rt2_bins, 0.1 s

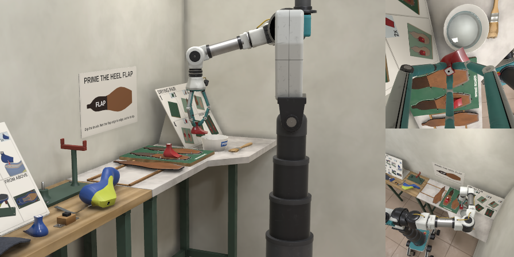R 414 -515 123, -1 0 -100, -59 81 1, 14, tips 0 -14 199, 11 6 199, -12 7 199. Base. Camera -24 1996 543, 18 -97 -17, -98 -18 -1

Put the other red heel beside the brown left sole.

0 135 140 124 128 128 114 255 128 128 128 128 128 128 128 128 128 128 128 128
